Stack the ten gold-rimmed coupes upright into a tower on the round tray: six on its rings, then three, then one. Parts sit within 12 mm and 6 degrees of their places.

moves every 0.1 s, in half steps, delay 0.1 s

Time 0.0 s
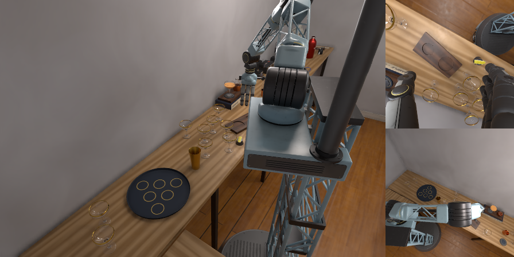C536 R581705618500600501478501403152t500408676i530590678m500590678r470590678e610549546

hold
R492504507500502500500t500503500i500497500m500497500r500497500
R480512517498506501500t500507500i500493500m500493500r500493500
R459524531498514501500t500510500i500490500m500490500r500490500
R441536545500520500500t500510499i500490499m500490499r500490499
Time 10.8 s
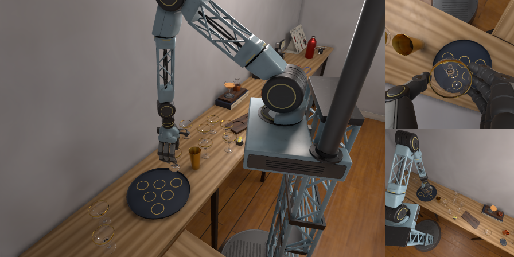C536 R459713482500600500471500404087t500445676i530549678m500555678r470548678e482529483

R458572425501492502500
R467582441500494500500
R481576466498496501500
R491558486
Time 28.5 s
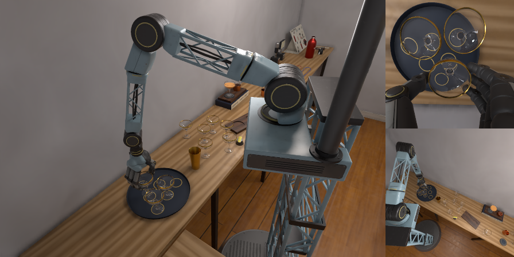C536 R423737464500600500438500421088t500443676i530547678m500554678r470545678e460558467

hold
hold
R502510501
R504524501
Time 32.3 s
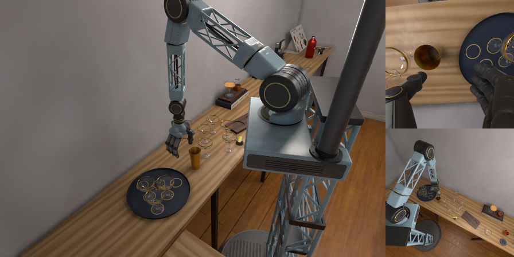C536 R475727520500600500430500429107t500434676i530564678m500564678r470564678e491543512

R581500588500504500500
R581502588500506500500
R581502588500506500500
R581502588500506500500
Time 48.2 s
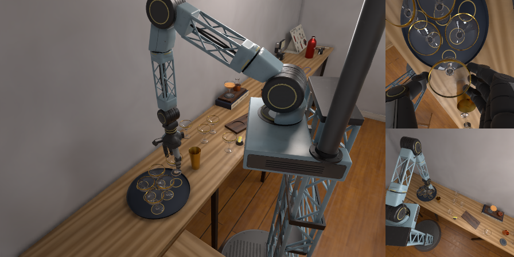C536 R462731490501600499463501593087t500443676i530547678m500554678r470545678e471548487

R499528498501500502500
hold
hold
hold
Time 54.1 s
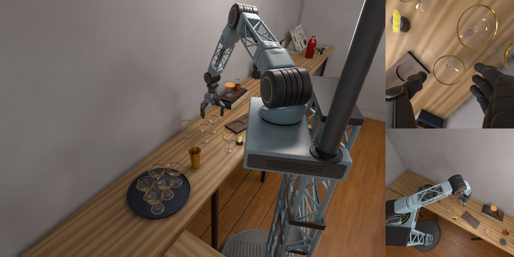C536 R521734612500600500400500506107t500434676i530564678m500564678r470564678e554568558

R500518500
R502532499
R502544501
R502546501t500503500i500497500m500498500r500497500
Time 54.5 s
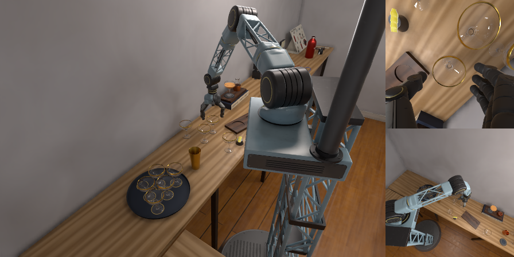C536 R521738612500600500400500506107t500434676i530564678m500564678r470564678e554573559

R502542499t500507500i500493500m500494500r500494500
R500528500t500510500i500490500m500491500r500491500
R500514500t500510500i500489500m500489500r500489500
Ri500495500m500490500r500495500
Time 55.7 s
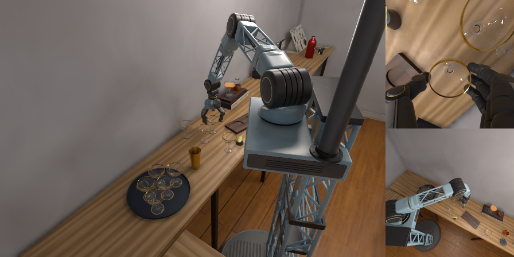C536 R521746613500600500400500506087t500444676i530548678m500554678r470547678e553578560

R500440500t500509499i500494500m500488499r500496500
R500410500i500495500
R497390497t500510500r500498500
R493384492498498501500
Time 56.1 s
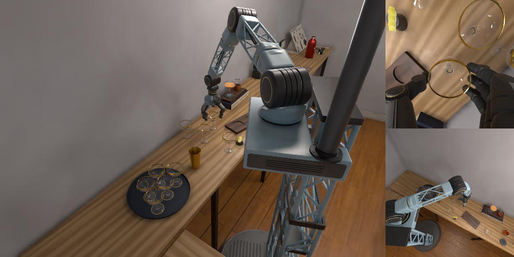C536 R521732613500600501400500506087t500443676i530547678m500553678r470544678e555564557

R481392479498496501500
R465404461498492501500
R446422439498488499500
R433442426498484499500
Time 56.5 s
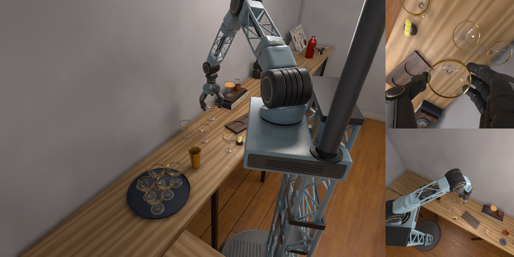C536 R516711607500600500400500502087t500443676i530547678m500553678r470544678e554546550

R427460418500482500500
R426474414500482500500
R425484412498480501500
R423490413498480499500
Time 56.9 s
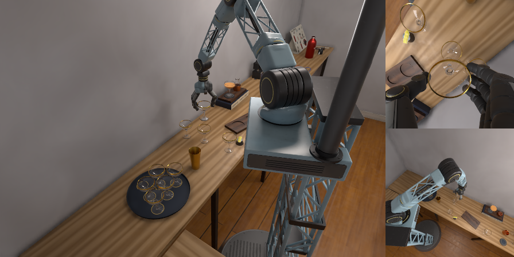C536 R502704590500600501401500489087t500443676i530547678m500553678r470544678e543537542

R424494415499482498500
R422496415500482500500
R422496411498480501500
R425494412498480501500
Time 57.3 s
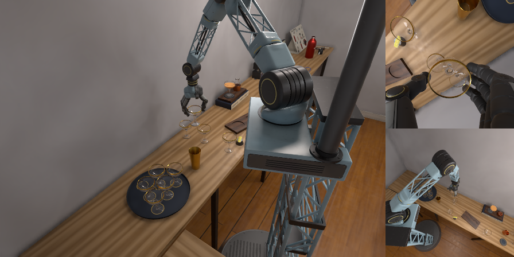C536 R486703573500600500403500476086t500443676i530547678m500553678r470544678e531534535

R424494415500482500500
R423496413500482500500e445492465
R421496411500482500500
R425496412498480501500
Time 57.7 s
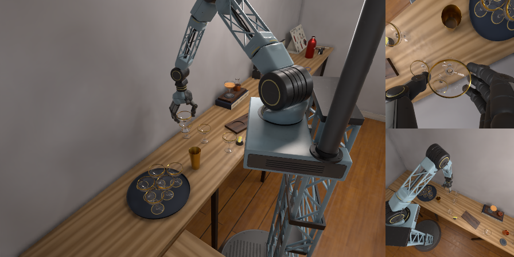C536 R470702555500600500407500463086t500443676i530547678m500553678r470544678e519532527

R426496414498480501500
R424496415500480500500
R421494413500482500500
R422494411500482500500
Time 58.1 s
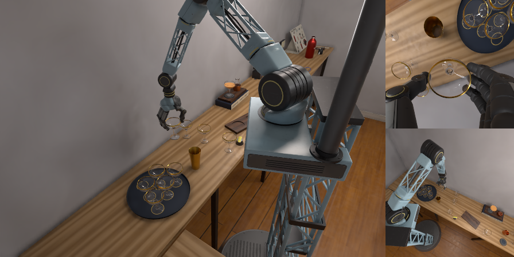C536 R454702537500600500413500450086t500443676i530547678m500553678r470544678e507532518

R425494412500482500500
R425496412499480502500
R423496413499480502500
R424498415500482500500
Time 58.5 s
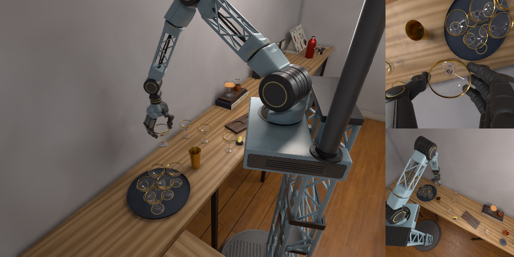C536 R438701519500600500421500439086t500443676i530547678m500553678r470544678e497533509

R424504415500482500500
R424516415500482500500
R427532420500482500500
R433550424500484500500
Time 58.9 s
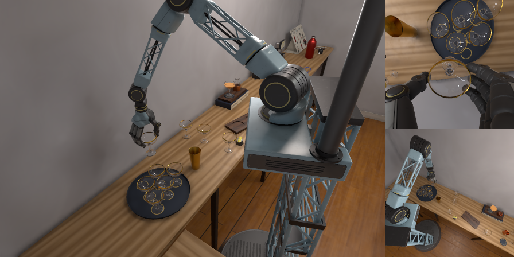C536 R423703502500600500429500430086t500443676i530547678m500553678r470544678e485538500

R442568434501486502500
R454586445501488502500
R467598462499490502500e447586485
R478604475e453590491
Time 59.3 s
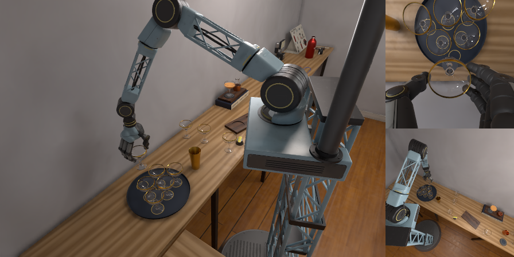C536 R411718489501600500436500423086t500443676i530547678m500553678r470544678e472554494

R488594489501498502500e465578494
R496572495501498502500
R500544500
R502518501
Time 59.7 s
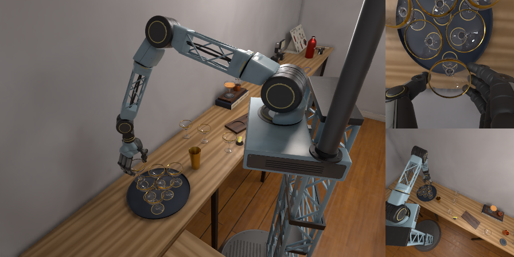C536 R409736486500600500438500421086t500443676i530547678m500553678r470544678e467567494

hold
hold
hold
R501510498
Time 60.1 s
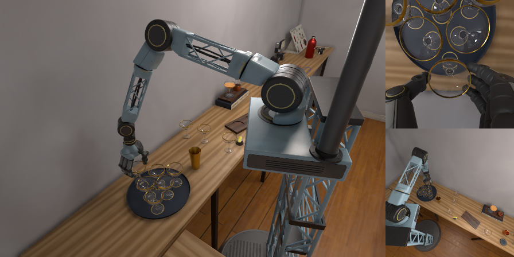C536 R409737486500600500438500422086t500443676i530547678m500553678r470544678e467567494

R503524497
R503532495
R501532496
R501524498
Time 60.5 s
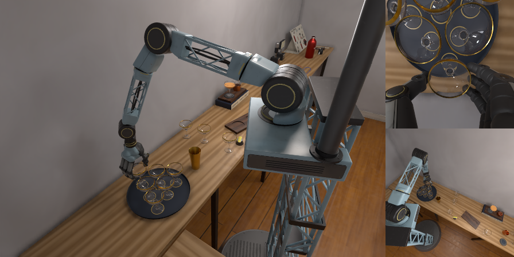C536 R409742485500600500438500422086t500443676i530547678m500553678r470544678e465572493

R502518499t500508500i500497500m500492500
R501508502t500503500i500499500m500497500r500499500
Rt500499500i500501500m500501500r500501500
hold
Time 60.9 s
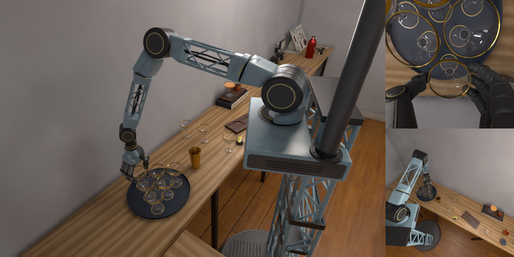C536 R409745485500600500438500422088t500443676i530547678m500554678r470545678e464574493

Rt500499500i500501500m500501500r500501500
Rt500499500i500501500r500502500
Rt500497500i500503500m500503500r500504500
Rt500493500i500509500m500507500r500510500
R500500500t500491500i500514500m500510500r500515500
Rt500492500i500513500r500515500
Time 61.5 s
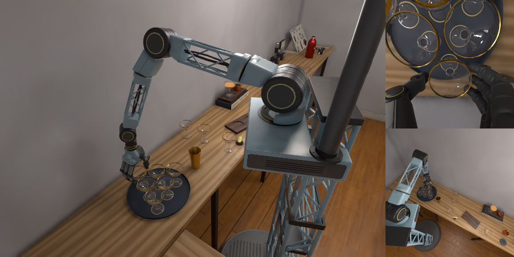C536 R410745485500600500438500422098t500438676i530554678m500560678r470552678e464574493

Rt500496500m500503500
Rt500499500
Rt500501500
R500486500
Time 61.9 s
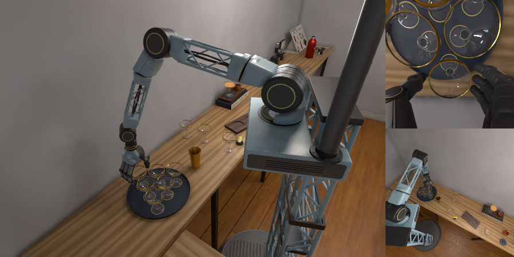C536 R410745485500600500438500422108t500433676i530564678m500565678r470564678e464574493

R500464500
R503444503
R511438509500502500500
R528444529500504500500
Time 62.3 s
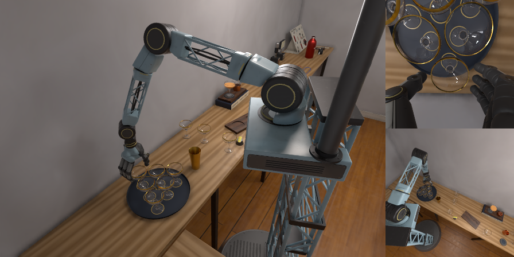C536 R410737486499600500438499422107t500434676i530564678m500565678r470564678e467565493

R552458553499508498500
R571472574499510498500
R580482584499510498500
R581488586500510500500
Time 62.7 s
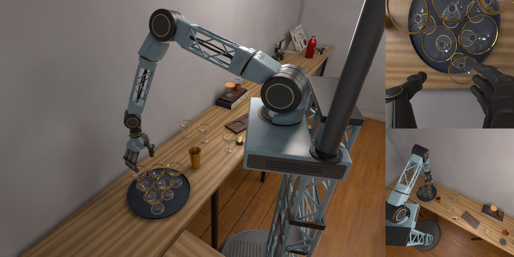C536 R421729497500600500434500425107t500434676i530564678m500565678r470564678e475556501

R581492586500510500500
R581494586500512500500
R583498587499512498500
R583500585499510498500
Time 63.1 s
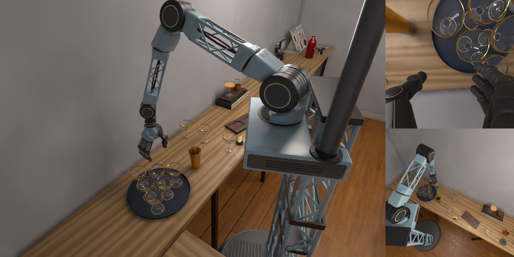C536 R437728515499600500428499430107t500434676i530564678m500565678r470564678e486552513

R581500586500510500500
R580500584500512500500
R583502585502512499500
R583502585501510498500
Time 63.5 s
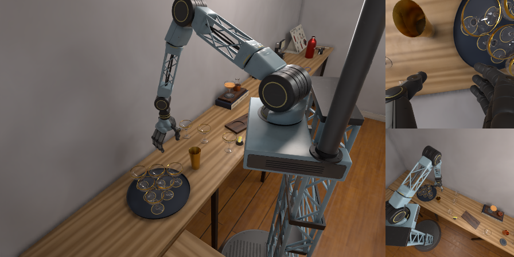C536 R454728532499600500423499436107t500434676i530564678m500565678r470564678e497551524

R581502586499510498500
R581502586500510500500
R583504587500512500500
R583504585500512500500
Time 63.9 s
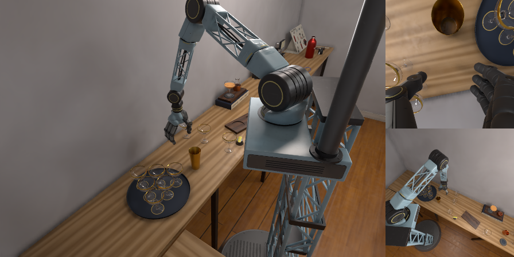C536 R471729550500600500419500442107t500434676i530564678m500565678r470564678e512552536

R580504584500510500500
R581506586500510500500e585514551
R581508586500510500500e586518549
R580510584500512500500e582520544
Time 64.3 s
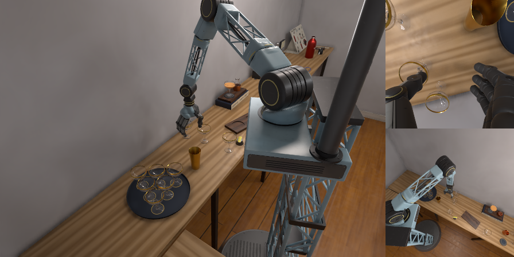C536 R488730568500600500414500448107t500434676i530564678m500565678r470564678e529555546

R577512581500510500500e576522537
R564514566502508499500e561524529
R546518547502506499500e540524521
R523512526e520514511
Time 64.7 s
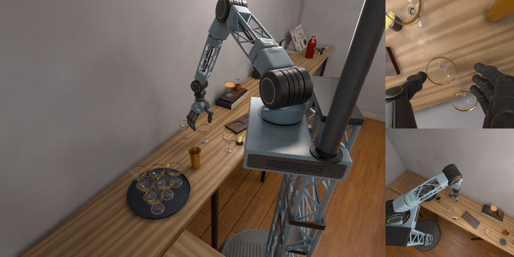C536 R502732583500600500411500454107t500434676i530564678m500565678r470564678e543559553

R507506510500502500500e506506505
hold
hold
R499512498
